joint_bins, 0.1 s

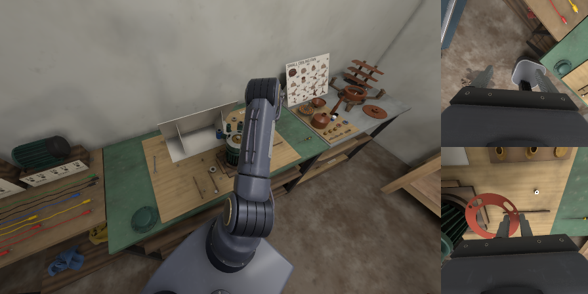R joints 46 43 -32 65 11 61 -53, 280 -691 125, -8 3 -100, -30 -95 0, 21. L joints -33 32 -77 86 16 73 -26, 436 399 324, 0 -1 -100, 26 -96 1, 92. Torso joints 566. Base. Head -46 52. Camera 25 -56 793, 43 -45 -78, -72 -69 0

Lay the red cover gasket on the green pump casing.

123 119 126 129 124 136 130 1 128 128 128 128 128 128 128 214 128 128 128 128 128 128
